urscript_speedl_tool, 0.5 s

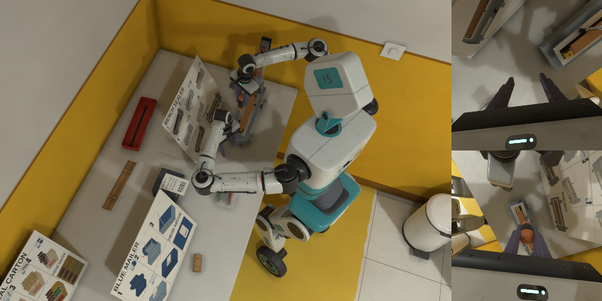R 135 1562 1154, 0 100 0, -68 0 74, 29. L 88 1711 990, 18 98 -3, 76 -12 64, 70. Base. Camera 1788, 3 87 50, 100 -4 0

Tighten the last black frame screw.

speedl(in_tool([0.000, 0.000, -0.014, 0.00, 0.00, -0.80]), a=5) # right
rq_move(255) # right
speedl(in_tool([0.000, 0.000, 0.000, 0.00, 0.00, 0.00]), a=5) # left
rq_move(115) # left
set_base([0.000, 0.000, 0.000])
